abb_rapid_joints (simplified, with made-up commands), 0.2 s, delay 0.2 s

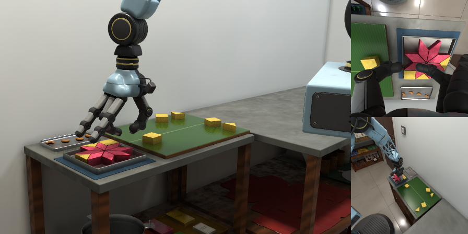R joints 15 42 11 113 -12 26 -64, 664 -49 849, 2 3 -100, 37 93 4, 29, tips 0 -28 158, 30 124 158, 0 25 160, -30 125 157. Torso joints 534. Camera 99 906 1174, 39 -89 -24, -91 -41 2
MoveAbsJ [14.5,41.8,11.1,112.9,-12.4,25.6,-63.7], v10, fine, tool0;
g_MoveTo 29.1;
Set_thumb [0.0,-27.6,158.0];
Set_index [30.3,123.6,158.1];
Set_middle [0.0,24.9,160.4];
Set_ring [-30.3,124.7,157.0];
Set_torso [534.2];

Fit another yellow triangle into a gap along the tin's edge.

MoveAbsJ [24.4,40.1,11.9,117.3,-14.1,23.5,-70.8], v300, fine, tool0;
g_MoveTo 28.7;
Set_thumb [0.0,-26.9,158.1];
Set_index [30.3,125.9,156.1];
Set_middle [0.0,24.7,160.3];
Set_ring [-30.3,124.4,157.6];
